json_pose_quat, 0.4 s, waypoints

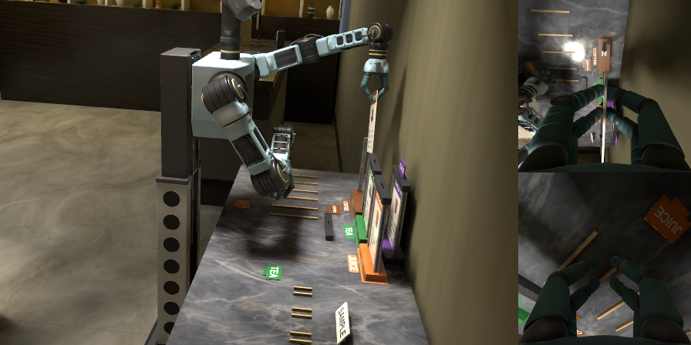R 230 80 66, 0 0 -100, -74 68 0, 14, tips 18 -15 131, 19 15 131, -19 15 131, -19 -15 132. L 531 209 411, 1 -11 -99, 100 3 0, 0, tips 19 8 129, 19 -7 129, -19 -7 129, -19 7 128. Base. Camera 326 -1701 782, -9 94 -34, 99 11 5
{"right": {"position": [0.230, 0.080, 0.066], "rotation": [0.002, -0.403, 0.915, 0.001], "gripper": 0.014, "thumb": [0.018, -0.015, 0.131], "index": [0.019, 0.015, 0.131], "middle": [-0.019, 0.015, 0.131], "ring": [-0.019, -0.015, 0.132]}, "left": {"position": [0.531, 0.209, 0.411], "rotation": [0.042, 0.694, 0.718, -0.039], "gripper": 0.000, "thumb": [0.019, 0.008, 0.129], "index": [0.019, -0.007, 0.129], "middle": [-0.019, -0.007, 0.129], "ring": [-0.019, 0.007, 0.128]}, "base": [0.000, 0.000, 0.000]}

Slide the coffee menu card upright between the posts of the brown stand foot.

{"right": {"thumb": [0.018, -0.014, 0.131]}, "left": {"position": [0.531, 0.214, 0.409], "rotation": [0.039, 0.694, 0.718, -0.038], "thumb": [0.019, 0.003, 0.126], "index": [0.019, 0.001, 0.125], "middle": [-0.019, 0.003, 0.125], "ring": [-0.019, -0.002, 0.125]}}
